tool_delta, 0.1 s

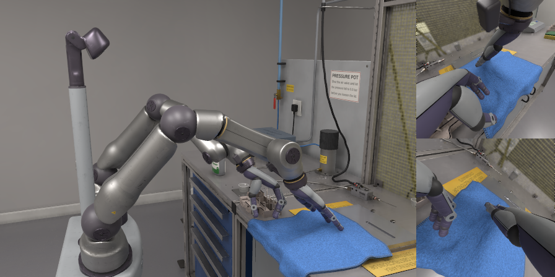R 262 506 993, -20 98 -8, 93 21 31, 35, tips 61 114 82, 33 158 106, 5 172 108, -22 160 106. L 174 493 1078, -6 93 -38, -100 -5 3, 46, tips 17 -21 138, 25 -84 139, 5 -83 139, -15 -85 135. Camera 1443, 0 23 97, 100 1 0

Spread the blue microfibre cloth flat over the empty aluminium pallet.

R501521500500501500499t501499500i500500500m500497504r500499500 L499512494500500500523t500513499i501490499m500489499r499491499
